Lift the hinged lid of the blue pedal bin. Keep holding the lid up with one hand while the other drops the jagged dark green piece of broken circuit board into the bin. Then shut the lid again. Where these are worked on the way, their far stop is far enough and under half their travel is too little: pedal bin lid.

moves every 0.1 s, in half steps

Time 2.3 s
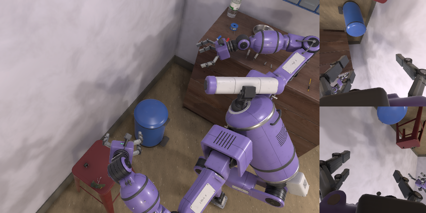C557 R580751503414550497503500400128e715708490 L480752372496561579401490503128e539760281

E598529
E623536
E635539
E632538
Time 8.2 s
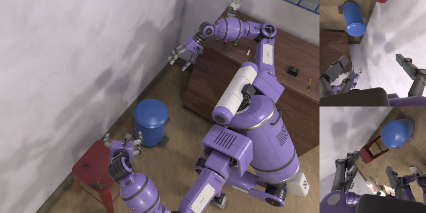C557 R548759495445574463582557493088e666716520 L480752372496561579401490503128e539760281

R499502498507496507500
R498502497508494509500
R498502497508494509500
R498502497507496507500
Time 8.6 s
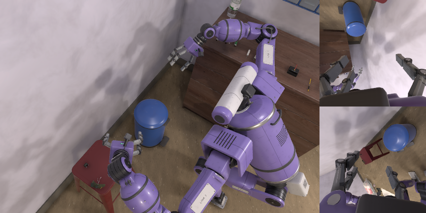C557 R548759494441573465578563500088e668717520 L480752372496561579401490503128e539760281

R498504497507496507500
R497502495508494509500
R496502493507492510500
R495500489507494510500
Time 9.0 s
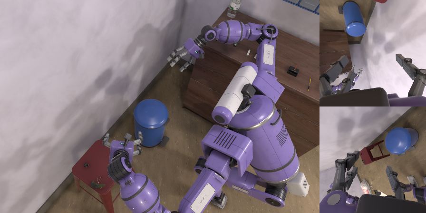C557 R547760493438571466573568507088e669717520 L480752372496561579401490503128e539760281

R495502489507494510500e502508503
R492500488507492510500e500512507
R493500486507492510500e498500501
R492498484507492510500e500494500
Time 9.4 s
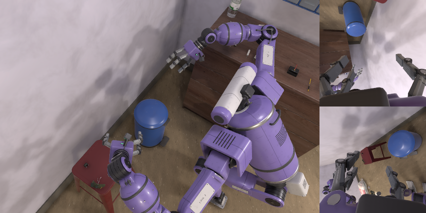C557 R545759490434568466567573515088e670718520 L480751372496561579401490503128e539760281

R493498483507492510500e497496499
R492502481505492508500e496500501
R491498479505490508500e496498501
R492496477505490511500e496498501
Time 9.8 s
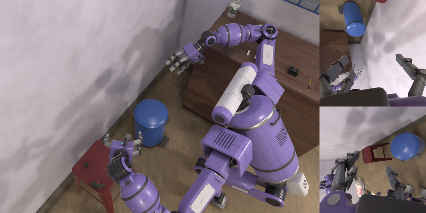C557 R543759485432564465561576523088e669717520 L480752372496561579401490503128e539760281

R491496475505490511500e494498502
R491498475505490508500e493496500
R491496475505490508500e493496500
R491494472505490511500e494496499
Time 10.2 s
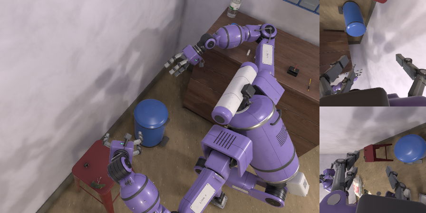C557 R541758480430561462553579530088e667717520 L480752372496561579401490503128e539760281

R493494471504490509500e494494499
R493494471505490508500e492492498
R494494473505490508500e492490498
R496494472505490508500e493488497
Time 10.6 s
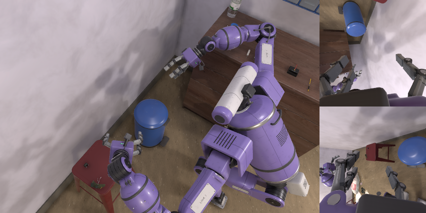C557 R540757473429558459545581537088e665715520 L480752372496561579401490503128e539760281

R496492472505490508500e492484495
R496492472505490508500e493474493
R497492473503492508500e492452484
R498492475503492508500e489436476
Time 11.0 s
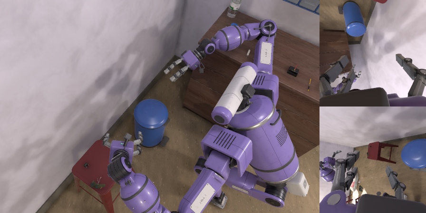C557 R539756468429555456538582542088e663709519 L480752372496561579401490503128e539760281

R501492476504492507500e490444478
R500494478506492506500
R500498478503492505500
R500496481503494505500
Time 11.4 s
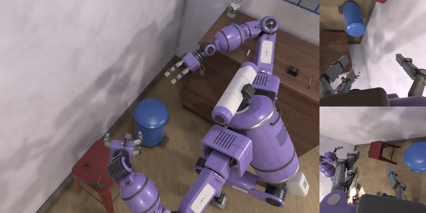C557 R539755463429553454531583547088e661702516 L480752372496561579401490503128e539760281

R501494480503494505500
R502494482503494505500
R500496486502494503500
R501498487502494503500
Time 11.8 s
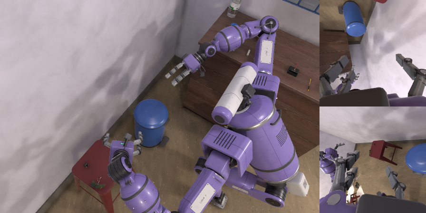C557 R540753459430552452526582551088e660701516 L480752372496561579401490503128e539760281

R502498489502496503500
R501498490502498503500
R500498493501498502500
R501498494
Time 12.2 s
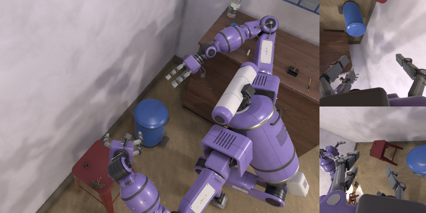C557 R540753457430551451523582552088e660701516 L480752372496561579401490503128e539760281

R501498497501498502500
R501500497
hold
hold
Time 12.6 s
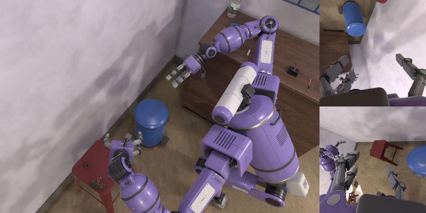C557 R540753456430551451522582553088e660701516 L480752372496561579401490503128e539760281

R501496504498502501500
R503492508495506503500
R504488514494508506500
R505484516494510509500
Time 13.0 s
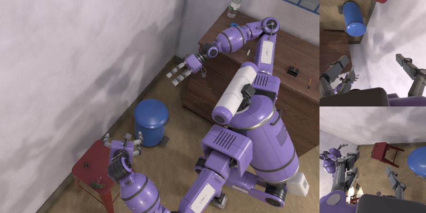C557 R540751458427548452522584550088e663703516 L480752372496561579401490503128e539760281

R507484514494508509500
R509486511495504508500e527552516
R515490509497500507500e525610531
R510490512499502506500e509672542
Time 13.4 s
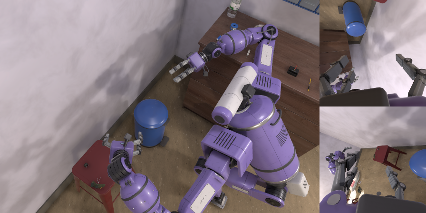C557 R543748461422541453518587546088e669717520 L480752372496561579401490503128e539760281

R514488525501504509500e506686527
R527484535506500513500e518658502
R539490534509492511500e526610488
R501502502500500500500
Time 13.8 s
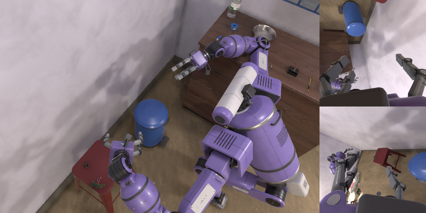C557 R545746464420539454515587547088e670742524 L480752371496561579401490503128e539760281

hold
hold
hold
hold
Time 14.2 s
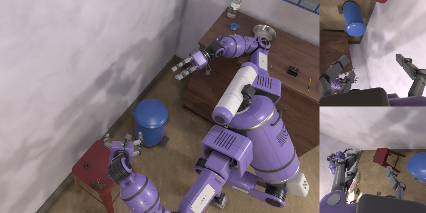C557 R545746464420539455515587548088e671742524 L480752371496561579401490503128e539760281

R499502503500500500500
Re504488499
Re508476497
hold
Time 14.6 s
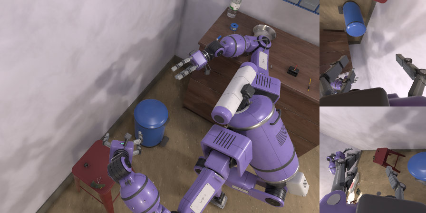C557 R545746464420539455515587548088e671740523 L480751372496561579401490503128e539760281

hold
L500502500
hold
hold
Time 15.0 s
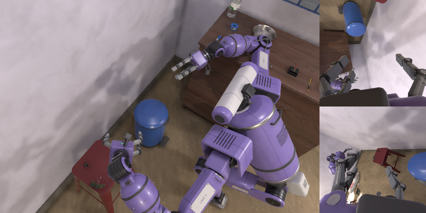C557 R545747464420539455515587548088e671739523 L480751372496561579401490503128e539760281

R493494500498498501500
R483486499494494502500
R475476498494494502500
R472466497496494501500
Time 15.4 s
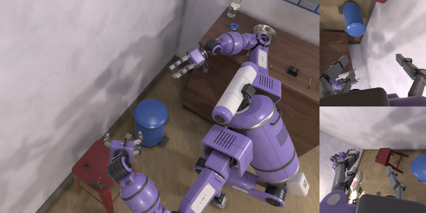C557 R541743464421537451513588545088e668736524 L480751372496561579401490503128e539760281

R480454492498496494500
R494446487502500489500
R520452482511508483500
R545466480517512479500
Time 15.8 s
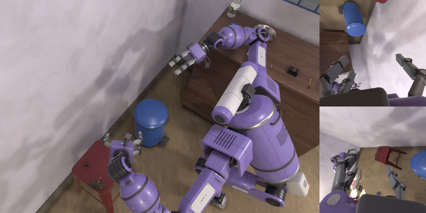C557 R543733461424547454523584549088e662727525 L480752372496561579401490503128e539760281

R551476483521514477500
R544486488520516475500
R534492490520518475500
R529490490521516477500
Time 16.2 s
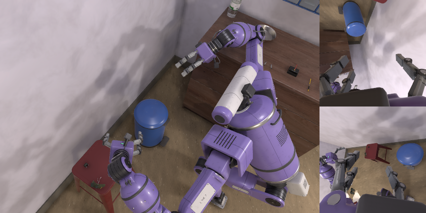C557 R552729458430566473544570556088e655723526 L480751372496561579401490503128e539760281

R527490490520514480500
R522490493517514482500
R516492495513512484500
R511492495512510485500
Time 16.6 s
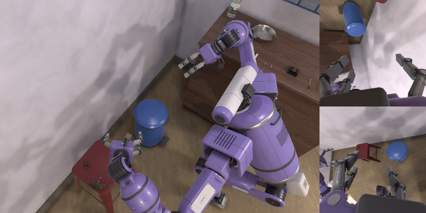C557 R556727457437577488558557559088e638720526 L480751372496561579401490503128e539760281

R507494496510506489500
R505496497506504494500
R503498498503502498500
hold
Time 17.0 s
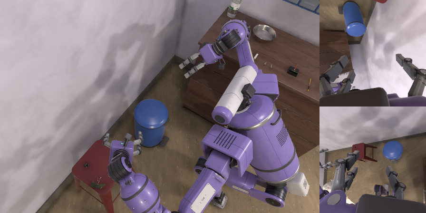C557 R557726456440579493561552559088e631718525 L480751372496561579401490503128e539760281

hold
hold
R490502499502494499500 L497504502498504501460
R477504498503488498500 L495510503495508503460
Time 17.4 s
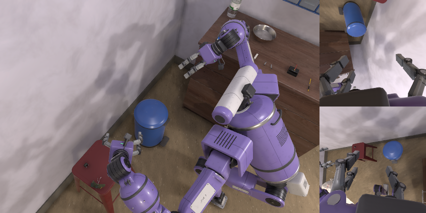C557 R556726456440580492560551562088e630718525 L479752372497562578401489505128e539759281

R461506495505480497500 L492518505489514505460
R450506492508474497500 L488524508487518506500
R437508491509468499500 L484530508486520507460
R424510490510466501500 L484532508485522510460
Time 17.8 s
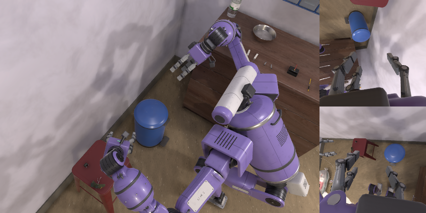C557 R546728455444581485549547574088e619722524 L477757373504568573403486518088e535754283

R411514489510466501500 L483534507483522511468
R401514488507466503500 L480538506483524511500
R396516487504470507500 L478540503483524511500
R394520488504474509500 L477540501484524513500
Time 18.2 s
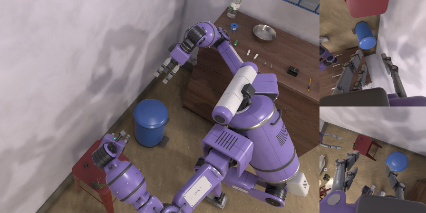C557 R525731452448582476528543586088e603728519 L473765375511578562409482538056e529745287

R395522485500480512500 L477542498487524513500
R395522485495484515500e454528477 L475544495487524513500
R396526487493490514500 L474546493485524514500
R397528489491494515500 L475546490485526514500
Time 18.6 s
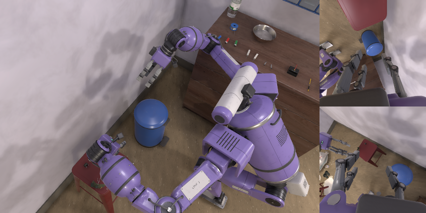C557 R499737448445576466511547588088e591734514 L467776373514586550422479559056e525735291

R397532489488498518500 L473548484488526515500
R397536489485502517500 L471548481489524517500
R401542488483504518500 L470550479489524517500
R404548489480508520500 L470552479488524515500
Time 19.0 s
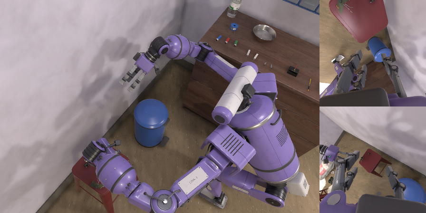C557 R477746445436565459506557582088e582744507 L461787369513591539438476575056e522731295

R411558491477512520500 L470556476488524515500
R419568493477514520500 L472556473488524518500
R435580495476516518500e505580482 L473554470488524518500
R453590497473518518500e519588485 L472554468489524517500
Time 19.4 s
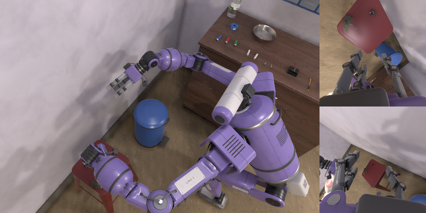C557 R461762444425549456505571570088e580760501 L455799363508595529456477587056e520739297

R478598503472518519500e538602492 L473556465488526515500
R503602505472520519500 L474554464488526515500
R525600510470522517500 L479554464489526512500
R542592509471522514500 L480554463489526512500
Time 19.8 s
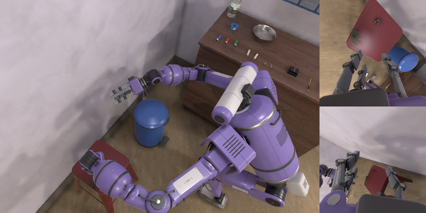C557 R461781445415533458505583555088e590783499 L450810356504598521474480595056e519745298

R554586510471522514500 L481554464488528510500
R561584513471522514500 L481550464487528509500
R566582514472522511500 L485550467488528508500
R571576513472524509500 L489548469488528508500
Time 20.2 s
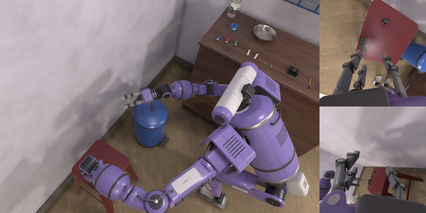C557 R476802447406515469505594533088e611808490 L445822347500599511500489599056e518750300

R576572515471524507500 L493546471489528505500
R580572517473524506500 L492542474488526503500
R581570518475524502500 L495538477489524502500
R583568517476524499500 L498532482491520501500
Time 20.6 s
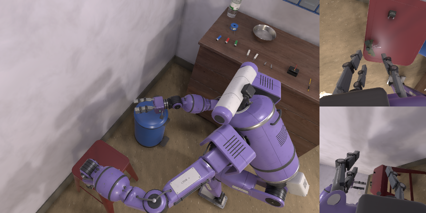C557 R494818451402509484507599512088e634826471 L444832342500600503519497598056e518754301

R585566516476524496500 L498524487493516500500
R586566518478522493500 L500516493496510501500
R586564518481520489500 L501508497498506501500
R588562517483520485500 L502502499498502501500
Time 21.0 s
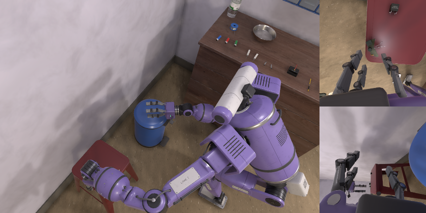C557 R513832455401514498514599495088e655832452 L444834340500600500527500596056e518756302

R588562517485518481500
R589562518486516475500
R587562520490514471500e563486449
R586560518493512467500
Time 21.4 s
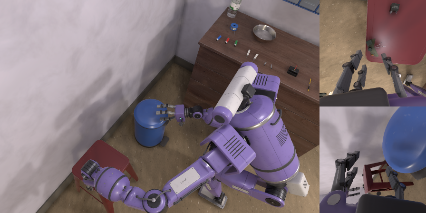C557 R532845459406533507532594485088e671830438 L444834340500600500526500597056e518756302

R581556518494508466500
R574552518496504464500
R561546517499502465500
R550538515501502468500
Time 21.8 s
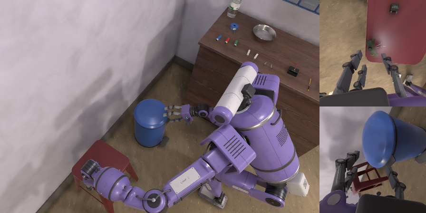C557 R546855462416554509552584482088e679827434 L444834340500600500526500597056e518756302

R534528511501500476500
R520518508499500484500
R509508506499500491500
hold
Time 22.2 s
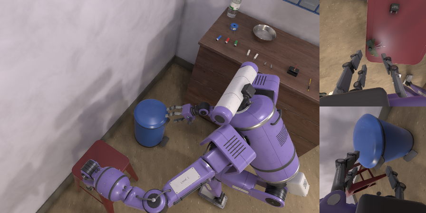C557 R551860464424564509562576482088e679827435 L444834340500600500526500597056e518756302

hold
hold
R487512499 L501512502
R477524498 L502526503500498500500
R467532500 L503544505
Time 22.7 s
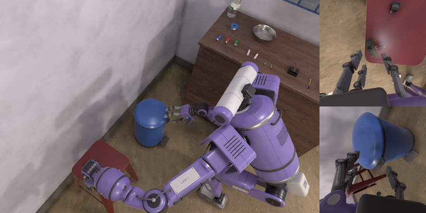C557 R550861464424564509562576482088e677828435 L445836341500600500526500597056e518758302

R465532501 L504550502500498500500
R469524504 L502544503
R478512503 L501532502
R488490503 L500522500
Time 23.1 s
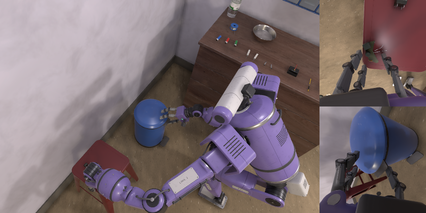C557 R542867464424564509562576482088e670830435 L445846341500600500525500597056e518763304

R498472501 L500516500500500500468
R499458503497500499500e497502509 L501508502
R498452504494502499500e490502514
R493436507491504497500
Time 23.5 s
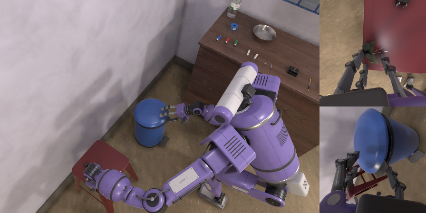C557 R542861465424565508563575480088e669830437 L445848341500600500525500597047e518764305

R488420510488504496491
R483410514485504495500
R478408517484506494478
R471406521483506492500e409506547
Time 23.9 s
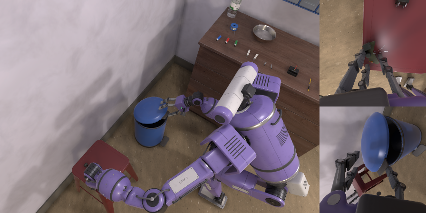C557 R539843467427568504564571471088e657832441 L445848341500600500525500597035e518764305

R464408526481506493464e399500557
R455414530481506493500
R447420532481506493477 L502506499
R439426535481506493500 L502496499
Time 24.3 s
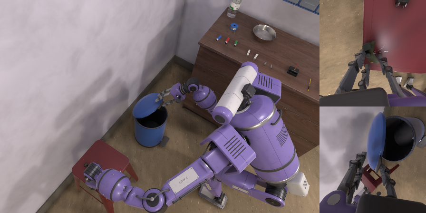C557 R531824473431572498566562458050e633831453 L445848341500600500525500597035e518764305

R434434538481506493486 L502482499e498482494
R431442540482506495500 L498462501e497470492
R428450543482506495494 L498448501
R423460546484506494500 L500452500
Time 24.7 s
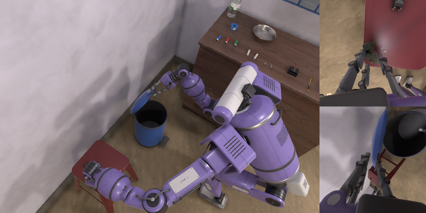C557 R514810483435575489567551446025e609822463 L445841341500600500525500597035e518759303

R421468547484506494486 L501466497
R425480547485506495500 L500484500
R432488542486506497492
R449496531489506498500
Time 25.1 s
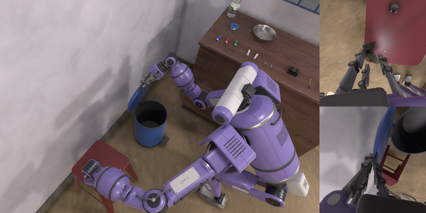C557 R498805492438576482567540438010e593810470 L445836341500600500525500597035e518756302

R465500520494504499500 L500500500
R485502510
R496502505500502500500
hold
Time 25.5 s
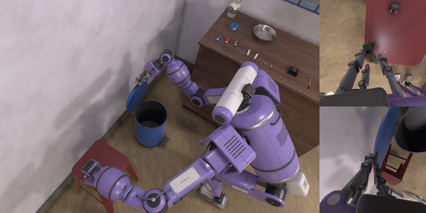C557 R493804495438576480567537436010e589807471 L445836341500600500525500597035e518756302

R500500500
L501500502
L509500513503500501500
L520498530506500501500
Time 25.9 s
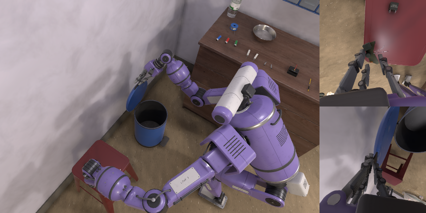C557 R493804495438576480566537435010e590807471 L446836342500600501525499597035e518756302

L531496551509500503500
L542496568513500506500
L551496581516500506500
L555494588516500506500
